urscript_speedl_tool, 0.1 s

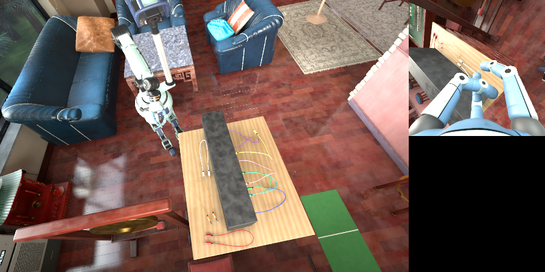R -374 936 662, 3 80 -60, -5 60 80, 24, tips 0 28 103, 13 8 146, -14 8 146. Base. Camera 1254, -8 86 51, 100 9 0

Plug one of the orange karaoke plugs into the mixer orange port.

speedl(in_tool([0.000, 0.000, 0.000, 0.00, 0.00, 0.00]), a=5)
rq_move(212)
set_thumb([0.000, 0.000, 0.000])
set_index([0.000, 0.000, 0.000])
set_middle([0.000, 0.000, 0.000])
set_base([-0.001, -0.076, 0.06])
